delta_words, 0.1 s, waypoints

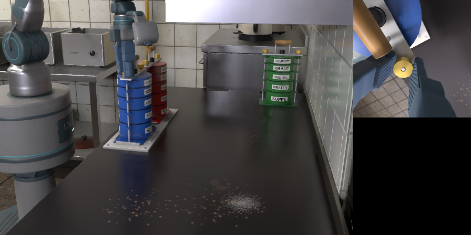R -148 267 1228, 3 100 -6, 54 -7 -84, 24. Base. Camera 505, 0 32 95, 100 0 0

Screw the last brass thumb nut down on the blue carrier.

R right 6 away 6 ccw 36 open 9 B500501500
